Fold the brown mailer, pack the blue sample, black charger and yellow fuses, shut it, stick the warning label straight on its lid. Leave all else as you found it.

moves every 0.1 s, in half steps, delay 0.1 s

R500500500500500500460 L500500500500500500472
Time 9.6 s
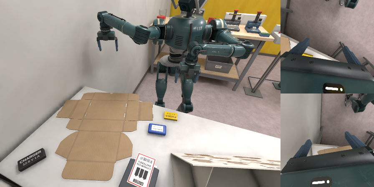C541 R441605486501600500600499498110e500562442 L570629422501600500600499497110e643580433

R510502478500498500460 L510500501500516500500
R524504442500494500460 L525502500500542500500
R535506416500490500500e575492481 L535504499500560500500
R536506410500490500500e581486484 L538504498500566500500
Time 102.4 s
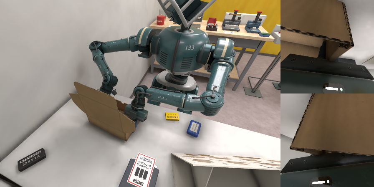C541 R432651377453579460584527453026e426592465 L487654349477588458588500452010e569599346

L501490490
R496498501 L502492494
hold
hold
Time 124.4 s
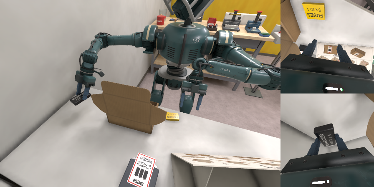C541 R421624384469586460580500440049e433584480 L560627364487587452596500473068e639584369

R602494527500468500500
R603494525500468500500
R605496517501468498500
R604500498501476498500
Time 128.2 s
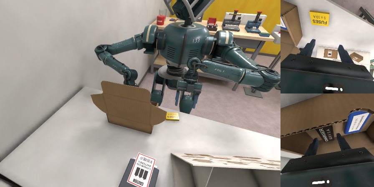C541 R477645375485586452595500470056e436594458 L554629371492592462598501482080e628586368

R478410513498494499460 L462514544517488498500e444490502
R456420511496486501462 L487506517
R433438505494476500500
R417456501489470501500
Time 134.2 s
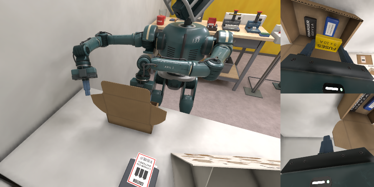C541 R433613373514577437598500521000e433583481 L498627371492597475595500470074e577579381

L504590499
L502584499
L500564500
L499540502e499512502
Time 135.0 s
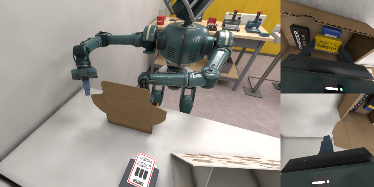C541 R433613373514577437598500521000e433583481 L499650371492597475595500470078e578591381

hold
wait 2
R504500499 L503454505
R506500500 L506408508500502500460
L516390502499504502460
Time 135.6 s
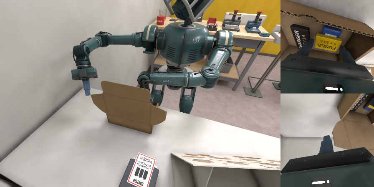C541 R434613373514577437598500521000e433583481 L499647372493597475596500470085e578589381

L532400490495506503460e538448475
L554420469485518509460e575458460
L572442453477532515460e610472450
L583458443473538518460e632482454
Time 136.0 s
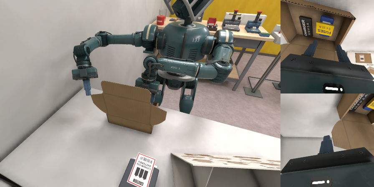C541 R434613373514577437598500521000e433582482 L506625369487595471593501464057e587579375

L584466441473538518460
L582466439473538518461
L579468434473536516500
L562476421478528513500
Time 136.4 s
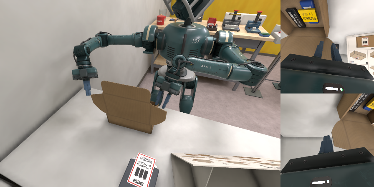C541 R434613373514577437598500521000e433583481 L524617357465584459579503438021e617577367

L539484415485520509500
L520492441493510504500
L506498479
hold
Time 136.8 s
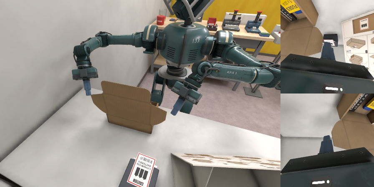C541 R434613373514577437598500521000e433583481 L534613342453577457568500426000e634580368

hold
L500500500
hold
R504502486 L490502491e488490499
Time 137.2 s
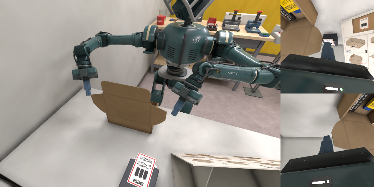C541 R434613373514577437598500521000e433583481 L534613342453576456568500426000e634580368

R510506461e498502462 L471506476e470494496
R519508459500498500500 L462508480
R531504485498498501500 L465506501
R537502518494496498510 L476502529497504503510
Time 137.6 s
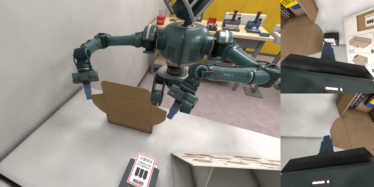C541 R437614367515577438597500522000e433583476 L528614338453577457568500426000e629579368

R538500537488488497509 L487500550494510507509
R543500532485480496523 L487500557491516510518
R538504520487476494500 L487504542491520512500
R518506509487476494528 L492506521493520511524
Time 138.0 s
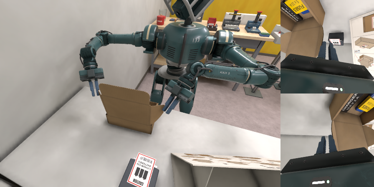C541 R444614374521571433595501530015e433582485 L526614348446572456562499422015e629581368

R510504503487472494500 L494502513493524511500
R511502499487470493520 L494500509493526513517
R513500491489468493500 L489498501494528513500
R514500487489466493512 L486500498494532513512e517508505
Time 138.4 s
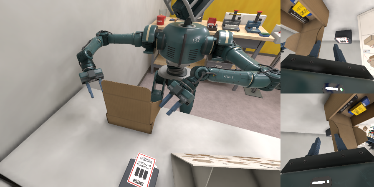C541 R446615374539563433587500550049e433582486 L524615350433565464547500412043e635585369

R515500483487464493500 L482500497494534513500e514506504
R517500484488464491507 L480500497494534513511e508504502
R519500482490464491500 L478500496497534512500e502508501
R521500483492462492500e502520436 L476500496497534512500
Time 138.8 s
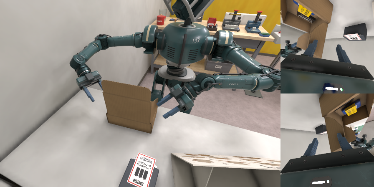C541 R450615371560555441571500571064e433586478 L520615349420557480524500403063e638586369

R521500483494462492500e506516431 L476500496499534512500
R523502483495464495500e510516432 L476500498499534510503
R524502486495464495500e513516429 L475502500499534510500
R526502486498464493492e518514430 L472502503500536508500
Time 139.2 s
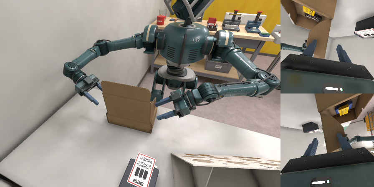C541 R454614368577548458548500588065e434590464 L516615349414550502498501400066e635591369

R530502489498470493500e516510438 L474502504500536506500
R530502489497480495480 L473502507500532508488
R530502489499492496500 L472502513500524508500
R528502489501498498480 L470502513500514506476
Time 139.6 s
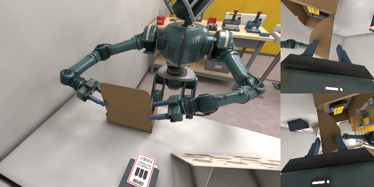C541 R460614365586543473530500595044e437592452 L510615349414544523474500403060e625599370

R522502487 L470502511
R521502485500500500479 L474500505499500502482
R517502484 L475500502
R512502487 L478500498500500500480
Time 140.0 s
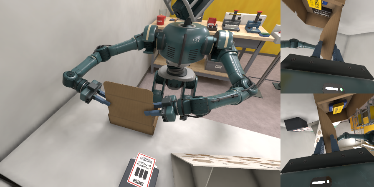C541 R464614363587542473529500596016e438593450 L504615351413542527470500405029e618601370

L481500495
L486500496
hold
hold
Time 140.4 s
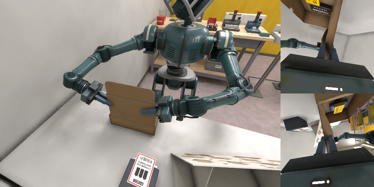C541 R465615361587542473529500596013e439594448 L501615350414542528469500405012e614601370

hold
R500502500500502500494 L501500498500498500494
R500502500500502500494 L501500498500498500494
L501502498500500500494
L499500496500498500495
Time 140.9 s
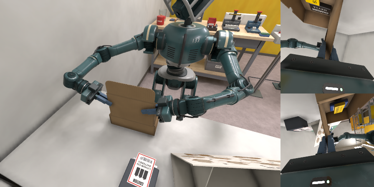C541 R465615361587542473530500595006e439594448 L501615351414542528469500405011e614601370

L499500496500496500495
L499500496500496500495
R500502500499500502490
hold
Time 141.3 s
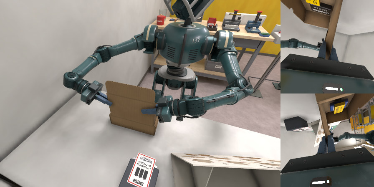C541 R465615361587542473530500595006e439594448 L501615351414542529468500405010e614601370

hold
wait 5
R487502503 L485500500
R477502508502502501513 L476500504500494500510
R483502516 L482500514500494500508
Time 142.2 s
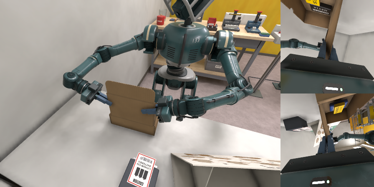C541 R465615362587542474529500596005e439594448 L500615351414542529468500405010e613601370

R497500520499504502515 L497502518500496500512e514492495
R505498514 L502502515e513496497
L500500506
L499500502502500501497
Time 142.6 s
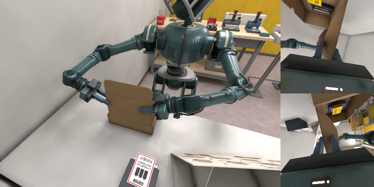C541 R463615365586543473530500595024e438593452 L498615354413542527470499405025e613600370

hold
hold
R498500499501500502511 L504500499499500496513
R486496505505500514500 L524496494494500484500
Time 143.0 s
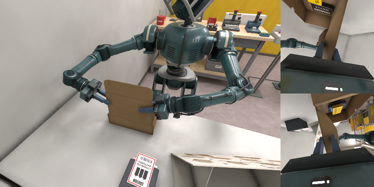C541 R463615365586542473530500595024e438593452 L498615354413542527470500405022e614600370

R474492512509500527500 L547492486489500470500
R469490515512500534500 L560488483489500464500
R467490514511500536500e496464501 L562488483489500462500
R467490514511500536500e496464499 L560490483489500462500
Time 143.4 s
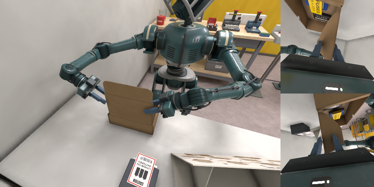C541 R459613367578558475530500595035e437589452 L507613352423558524470500405035e617591368

R468486512512502534500e498468499 L557494480489502464500
R475468510508502533500 L535514460490502475500
R481444508504502530500 L510538440495500486465
R491420504501504529500 L493568440500500494500e454516502
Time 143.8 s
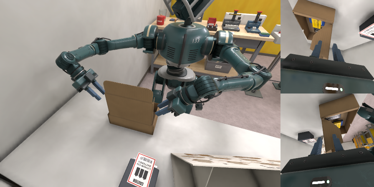C541 R452609370560577480531501595035e436582452 L518613346439577519470499405035e618581367

R496406501499504529500 L488588451
R498398501497504526500e508450484 L487602472
R504398499497504526465e512442485 L485606494499500502500
R525410490497502526500 L470590511502508509500
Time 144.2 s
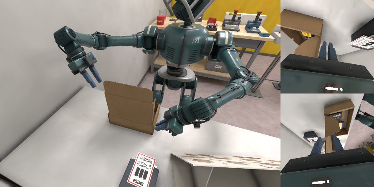C541 R450590370542588478533508594035e438573450 L516631336442579520469501405003e609588368

R549426478497502526500 L456568519506516518500
R571454467497504526500 L444550531510520525500
R586480463497504526500 L446542542510520525500
R593492460497504526500 L453532544506514518500
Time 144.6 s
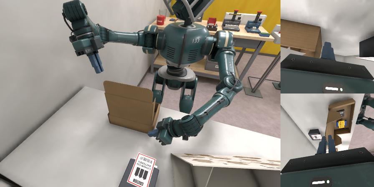C541 R459574366523594475533517593004e442563443 L508646340435570529459501409000e599600373

R593494460497504526500 L468522537502508509500
R595498461497504526500e544468450 L484510521501502502500
R595504463496502524500e549468449 L494502507
R594512465496502522500e550476451
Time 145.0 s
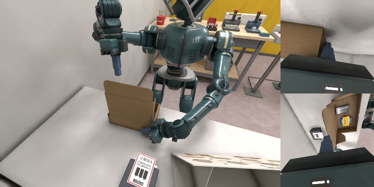C541 R480573358503596473531525592000e450557432 L500651347432564536453500412000e593605376

R589518470497502518500
R557512482
R520504495499500502500
hold
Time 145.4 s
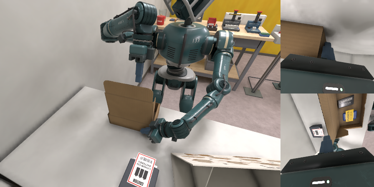C541 R497576351490595471529531591000e460553423 L500651347432563536453500412000e593604376

hold
hold
hold
R502520499
